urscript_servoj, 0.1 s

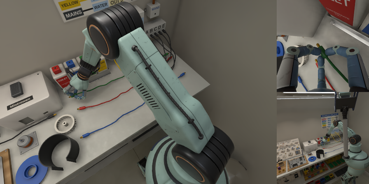R joints -13 47 92 62 39 52, 545 278 50, 8 61 -79, 3 -79 -61, 13, tips 0 -13 131, 11 9 132, -16 4 132. Torso joints 307. Base. Head -32 58. Camera 28 174 695, 45 -28 -85, -53 -85 0
servoj([-0.2258, 0.8178, 1.6036, 1.0893, 0.6872, 0.8989])
rq_move(232)
set_thumb([0.000, -0.013, 0.131])
set_index([0.011, 0.009, 0.132])
set_middle([-0.016, 0.004, 0.132])
set_torso([0.307])
set_base([0.000, 0.000, 0.0000])
set_head([-0.5568, 1.0114])

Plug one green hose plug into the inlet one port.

servoj([-0.2260, 0.8135, 1.6049, 1.0859, 0.6883, 0.9034])
rq_move(254)
set_thumb([0.000, -0.012, 0.131])
set_index([0.001, 0.005, 0.125])
set_middle([-0.002, 0.004, 0.122])
